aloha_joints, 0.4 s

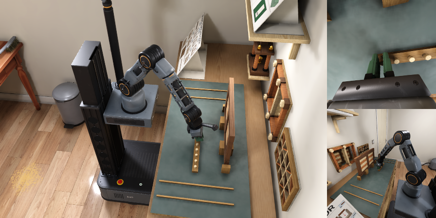R joints 31 27 112 15 30 -44, 467 -219 55, 25 0 -97, 0 -100 0, 12. Torso joints 502. Base. Camera 459 -1241 1322, -12 69 -72, 99 14 -3
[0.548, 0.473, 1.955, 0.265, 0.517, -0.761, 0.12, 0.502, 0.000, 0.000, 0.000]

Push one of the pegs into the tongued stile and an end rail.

[0.547, 0.457, 1.953, 0.256, 0.533, -0.751, 0.06, 0.502, 0.000, 0.000, 0.000]
